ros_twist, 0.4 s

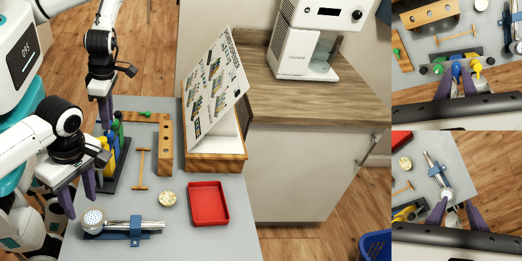R 315 -321 1013, 0 0 -100, -59 -81 0, 50. L 336 -17 1007, 0 0 -100, -14 -99 0, 24. Base. Camera 481 -769 1638, 13 75 -65, 99 -8 10

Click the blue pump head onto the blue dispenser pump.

right_twist: {linear: {x: 0.000, y: 0.000, z: 0.000}, angular: {x: 0.00, y: 0.00, z: 0.00}}
right_gripper: {position: 0.050}
left_twist: {linear: {x: 0.000, y: 0.000, z: -0.022}, angular: {x: 0.01, y: -0.01, z: -0.02}}
left_gripper: {position: 0.014}
cmd_vel: {linear: {x: 0.000, y: 0.000}, angular: {z: 0.000}}
